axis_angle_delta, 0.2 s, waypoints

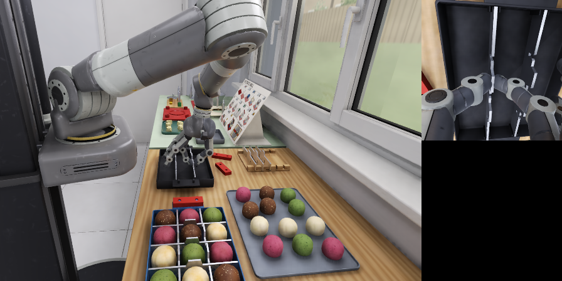R 385 99 57, -11 7 -99, -95 27 13, 0, tips 0 -11 175, 30 95 176, 0 9 177, -30 99 175. Base. Camera 84 -659 462, 40 84 -37, 91 -42 5

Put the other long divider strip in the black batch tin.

position: 0.0 -0.1 -0.9; rotation: -0.70 -0.18 -0.69 0.1; thumb: 0.0 2.7 -1.5; index: 0.0 0.0 0.0; middle: 0.0 -4.2 -2.9; ring: 0.0 0.0 0.0
